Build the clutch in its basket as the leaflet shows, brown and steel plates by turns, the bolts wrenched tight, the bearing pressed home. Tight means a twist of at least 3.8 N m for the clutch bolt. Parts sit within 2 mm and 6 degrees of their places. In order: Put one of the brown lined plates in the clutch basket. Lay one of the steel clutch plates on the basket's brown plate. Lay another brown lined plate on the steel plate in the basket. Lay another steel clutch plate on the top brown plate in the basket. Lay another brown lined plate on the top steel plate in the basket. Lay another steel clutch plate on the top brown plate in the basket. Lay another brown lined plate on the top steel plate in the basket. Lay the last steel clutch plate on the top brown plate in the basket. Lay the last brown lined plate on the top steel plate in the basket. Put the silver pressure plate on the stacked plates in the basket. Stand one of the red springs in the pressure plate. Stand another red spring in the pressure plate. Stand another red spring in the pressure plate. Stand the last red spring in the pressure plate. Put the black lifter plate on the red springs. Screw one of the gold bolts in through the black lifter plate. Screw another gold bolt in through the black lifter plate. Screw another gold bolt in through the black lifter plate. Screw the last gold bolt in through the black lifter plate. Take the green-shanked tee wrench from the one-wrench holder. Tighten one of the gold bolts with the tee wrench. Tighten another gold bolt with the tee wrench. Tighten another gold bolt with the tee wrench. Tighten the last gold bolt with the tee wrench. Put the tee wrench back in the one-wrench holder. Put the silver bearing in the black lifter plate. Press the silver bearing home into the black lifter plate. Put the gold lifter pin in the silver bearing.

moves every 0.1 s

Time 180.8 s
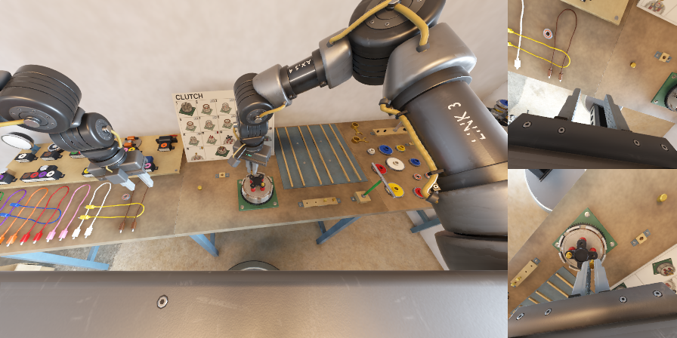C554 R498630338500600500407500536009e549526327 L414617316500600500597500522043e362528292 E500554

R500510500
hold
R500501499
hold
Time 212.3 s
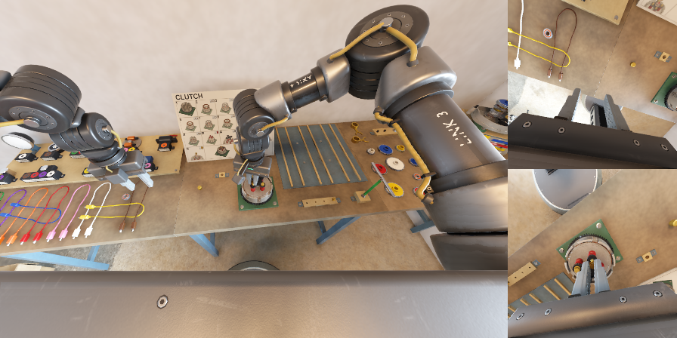C554 R499633329500600500403500523009e552533329 L414617316500600500597500522043e362528292 E500554

R499501501
hold
R499501498
R499501497
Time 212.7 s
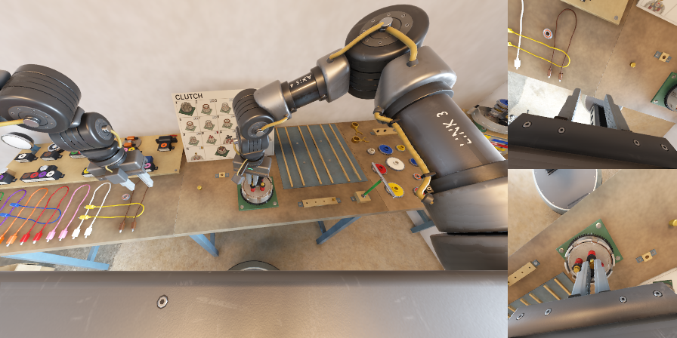C554 R499633329500600500403500523009e551533329 L414616316500600500597500522043e362528292 E500554

R501501497
R502501498
R503500501
R502499502
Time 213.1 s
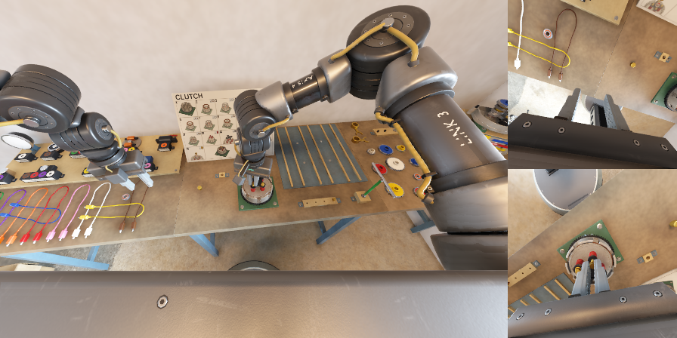C554 R499634328500600500403500523009e552533329 L414617316500600500597500522043e362528292 E500554

R500499503
R499500503
R500503501
R500506499
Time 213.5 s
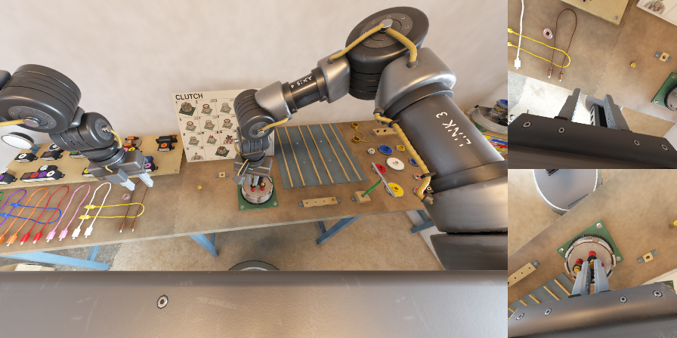C554 R499634329500600500403500524009e552533329 L414617316500600500597500522043e362528292 E500554

hold
hold
hold
R499502500
R498501501
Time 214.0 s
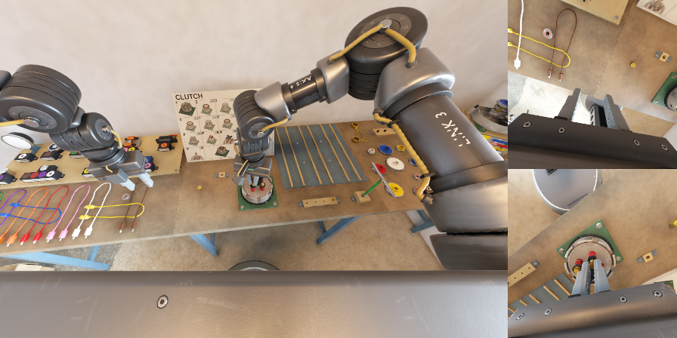C554 R499634329500600500403500523009e552533329 L414617316500600500597500522043e362528292 E500554

R498501500
R498501499
R499501498
R501501498
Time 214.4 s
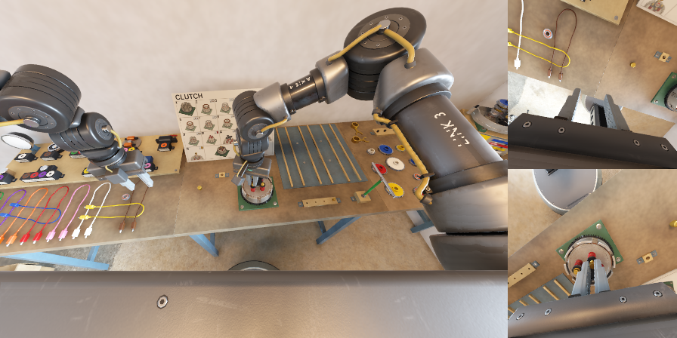C554 R499634328500600500403500523009e551533329 L414617316500600500597500522043e362528292 E500554

R503500499
R503499501
R502500502
R501500503
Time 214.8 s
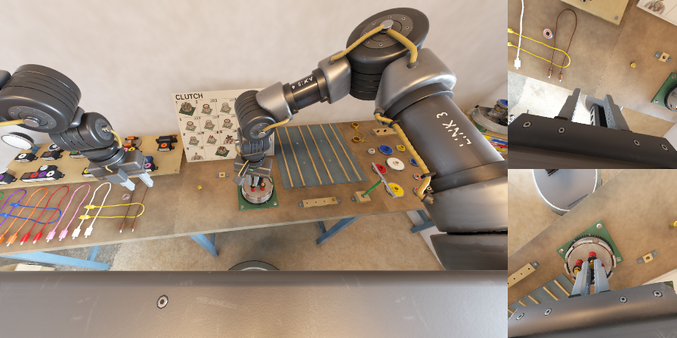C554 R499634329500600500403500523009e552533329 L414617316500600500597500522043e362528292 E500554

R500500503
R499501502
R499502501
R501503500
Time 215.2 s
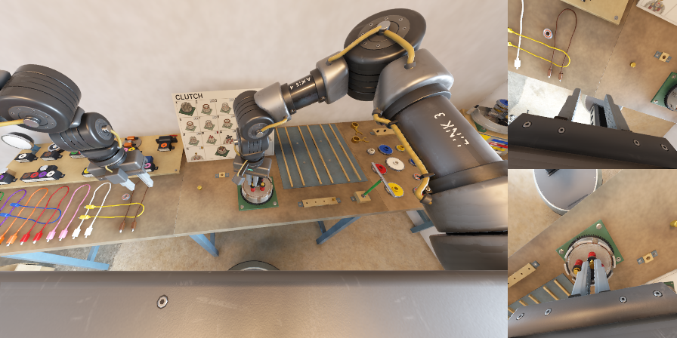C554 R499635329500600500403500523009e551534329 L414617316500600500597500522043e362528292 E500554

hold
hold
hold
R500502500
R500503500
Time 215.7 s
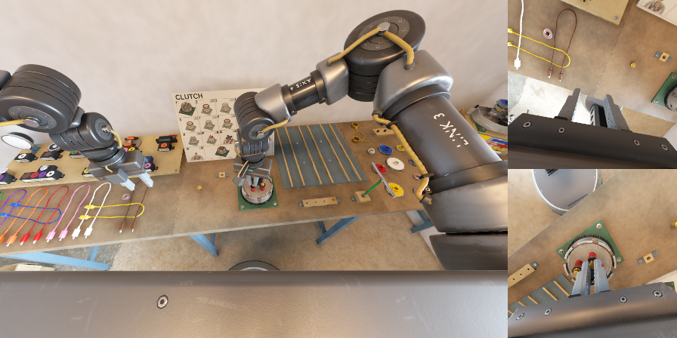C554 R499635329500600500403500523009e552534329 L414617316500600500597500522043e362528292 E500554

R501504500
R501504500500504500500
R501503501500525500500e501504501
R501502501500547500500
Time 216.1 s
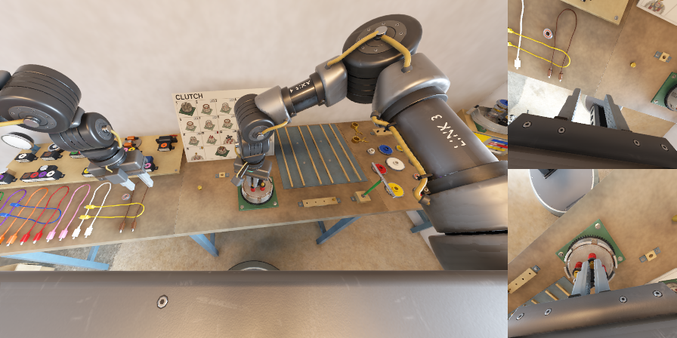C554 R499636329500600500407500537009e552536330 L414617316500600500597500522043e362528292 E500554

R501502501500559500500
R501502501500560500500
R501502501500561500500
R501502501500561500500
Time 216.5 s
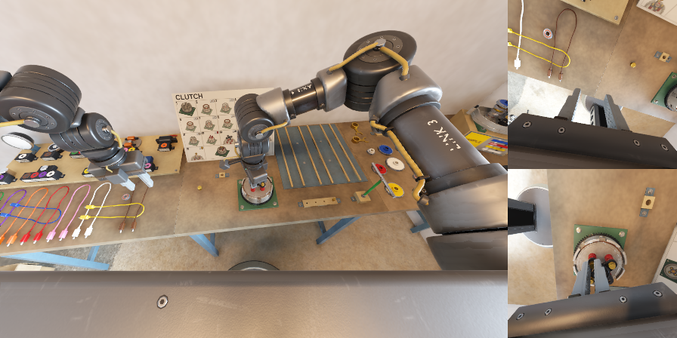C554 R499637329500600500469500595009e554541331 L414617316500600500597500522043e362528292 E500554

R501502501500561500500e499504500
R501502501500561500500e499501500
R501502501500561500500e499504500
R501502500500561500500e499500500
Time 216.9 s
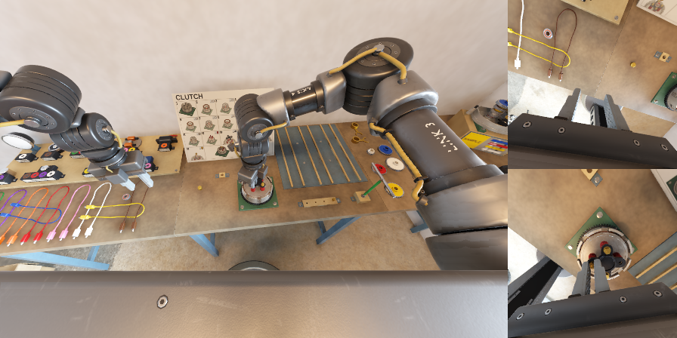C554 R499637329500600500554500584009e555543331 L414617316500600500597500522043e362528292 E500554

R501502500500562500500
R501502500500562500500e500497500
R501502500500561500500
R501502500500561500500e499503500
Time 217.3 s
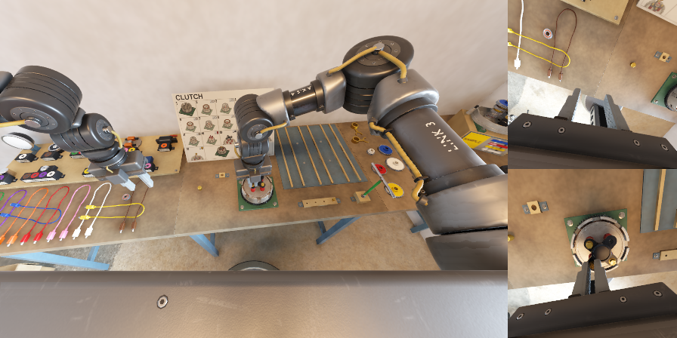C554 R499637329500600501600500509009e554542331 L414617316500600500597500522043e362528292 E500554

R501502500500560500500e500498500
R501502500500561500500
R500502500500562500500e499501500
R500502500500562500500e499499500
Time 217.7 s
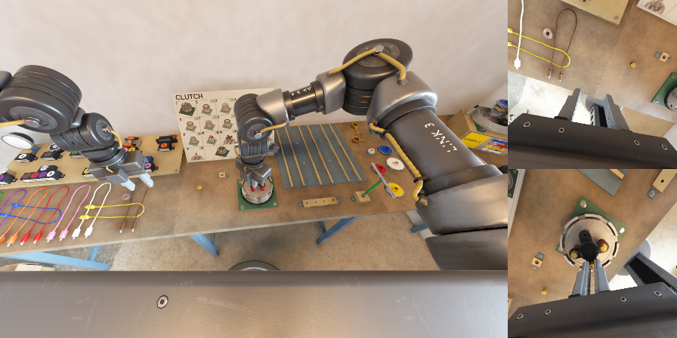C554 R499637329500600500569500428009e554542331 L414617316500600500597500522043e362528292 E500554

R500502500500561500500e499500500
R500502500500561500500e499501500
R500502500500561500500
R500502501500560500500e500499500
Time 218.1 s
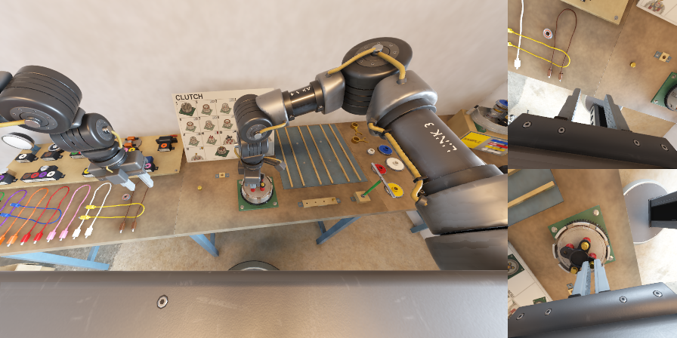C554 R499637329501600500487500401009e554543331 L414617316500600500597500522043e362528292 E500554

R500501501500561500500
R500501501500553500510e503503501
R500501501500511500500
R500501501500467500500
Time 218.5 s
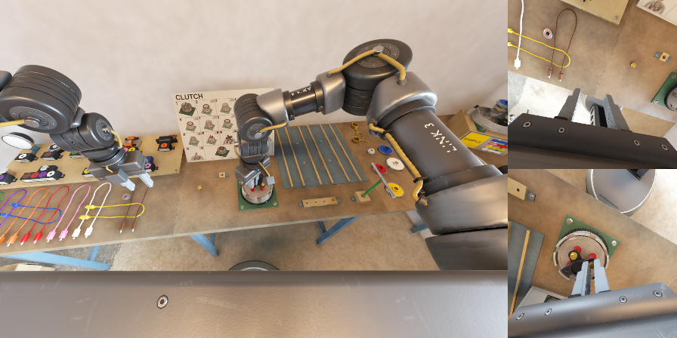C554 R499637329500600500433500425009e554543331 L414617316500600500597500522043e362528292 E500554

R500501501500444500500
R500500500500440500500e496486498
R500500499500439500500
R501500499500440500500
